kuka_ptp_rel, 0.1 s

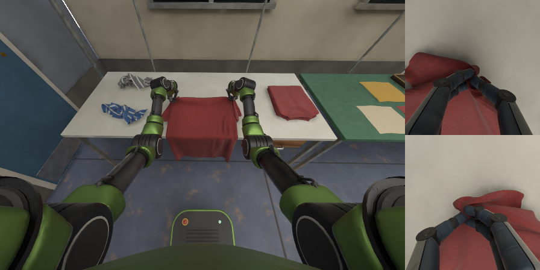R joints 1 47 58 23 -53 138, 851 -200 876, 32 -4 -95, -81 -53 -25, 0, tips 0 -18 142, 12 -7 142, -12 -7 143. L joints 0 47 58 22 -53 139, 853 196 877, 32 5 -95, 81 -53 25, 0, tips 0 4 144, 12 -6 149, -12 -11 144. Torso joints 508. Base. Head 0 55. Camera 107 0 1503, 57 0 -82, 0 -100 0

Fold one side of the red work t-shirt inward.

R: PTP_REL {A1 0.01, A2 -0.12, A3 0.31, A4 -0.03, A5 -0.14, A6 0.06}
L: PTP_REL {A1 0.01, A2 -0.14, A3 0.33, A4 -0.04, A5 -0.14, A6 0.06}
SET_base({forward 22.0, left -1.0, turn_left 0.02})
